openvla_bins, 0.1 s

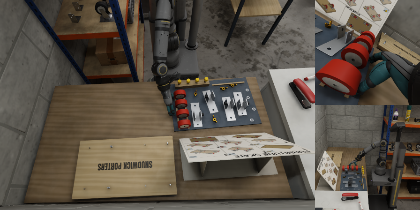R 82 2 970, 34 42 84, -4 90 -43, 81, tips 15 -12 103, 19 90 104, 4 92 105. Base. Camera 890, -5 -44 -90

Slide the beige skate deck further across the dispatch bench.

125 125 120 128 128 128 234 128 128 128 128 127 128 128 127 128 128 128 128
